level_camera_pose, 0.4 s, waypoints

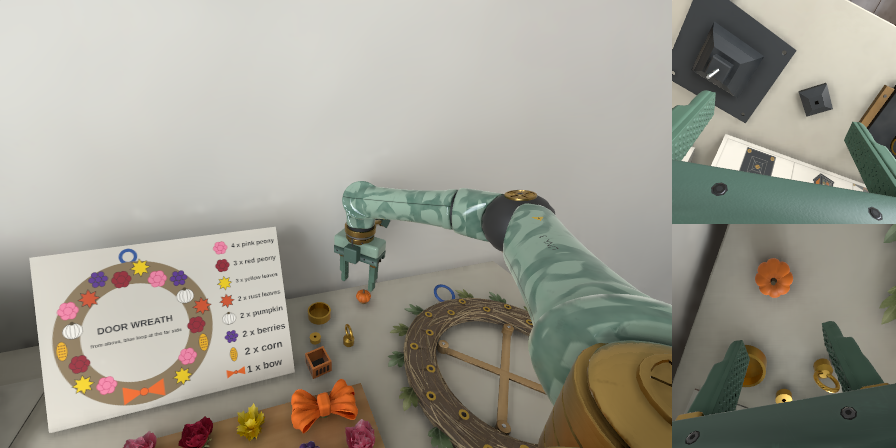R 54 453 567, 0 100 -1, 84 0 -54, 63. L -529 322 -6, 2 100 -1, -90 1 -44, 110. Base. Head -46 28. Camera 551, 0 47 89, 100 0 0
R513613392500600499584500446063 L368580249502600499410501456110 B500500500 E500500

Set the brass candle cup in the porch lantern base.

R519620400500600501584501446060 L368581249502600499410501456110
